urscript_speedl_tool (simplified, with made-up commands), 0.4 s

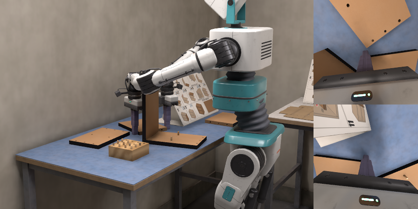R 51 591 2250, 0 100 1, 53 0 -85, 0. L -105 591 2151, 0 100 0, -53 0 85, 0. Base. Camera 605, 0 21 98, 100 0 0

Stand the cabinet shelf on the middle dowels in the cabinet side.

right: speedl(in_tool([0.015, -0.012, -0.060, 0.00, 0.00, 0.00]), a=5)
right: rq_move(175)
left: speedl(in_tool([0.015, 0.013, -0.061, 0.00, 0.01, 0.00]), a=5)
left: rq_move(175)
set_base([0.000, 0.000, 0.000])
